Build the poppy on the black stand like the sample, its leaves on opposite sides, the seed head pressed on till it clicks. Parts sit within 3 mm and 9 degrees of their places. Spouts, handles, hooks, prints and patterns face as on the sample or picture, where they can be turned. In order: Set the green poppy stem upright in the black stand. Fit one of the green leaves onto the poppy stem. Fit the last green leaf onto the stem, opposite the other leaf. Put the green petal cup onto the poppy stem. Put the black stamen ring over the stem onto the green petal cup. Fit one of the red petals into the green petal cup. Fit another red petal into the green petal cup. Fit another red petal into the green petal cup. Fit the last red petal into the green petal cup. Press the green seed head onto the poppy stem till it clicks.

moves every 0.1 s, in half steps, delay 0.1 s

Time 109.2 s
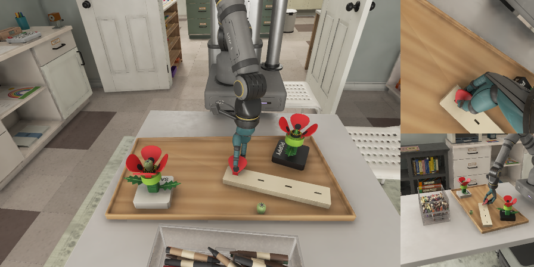C536 R517614372476572435526569568004t513531605i518547605m503548605e510504432

Rt500502500i499497500m500499500
Rt501506498i499496499m501499499
Rt501511495i499494497m501498498
Rt502514494i499492496m501496498
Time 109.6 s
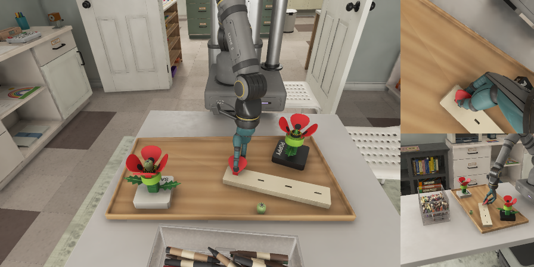C536 R517615372476572435525570567000t513532605i518544606m503545606e510504433

Rm500496498
R500498500t501513495i499491496m500495498
R500490500
R500478500500502500500
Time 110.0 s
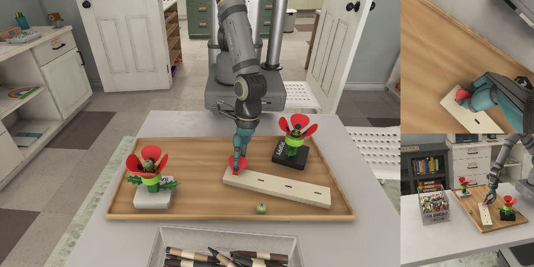C536 R517614372476572435525570567000t513534604i517544605m504545605e510504433

R500470500500508500500
R507464502502520499500
R513464501502534499500
R520466501502550499500
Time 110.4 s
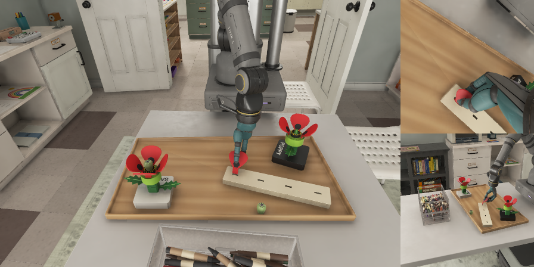C536 R517610372473572436528569566000t512534604i517544605m504545605e511502435

R524472501502560499500
R528474500503568497500
R530476499503570497500
R530476499503570497500
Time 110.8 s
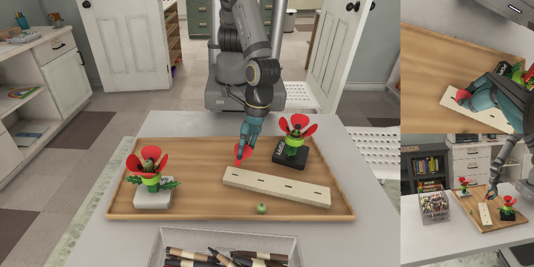C536 R520604373455573449548568555000t512534604i517544605m504545605e515501436

R530478501503568497500
R530478501503568497500
R530478499501568497500
R530478499501570497500
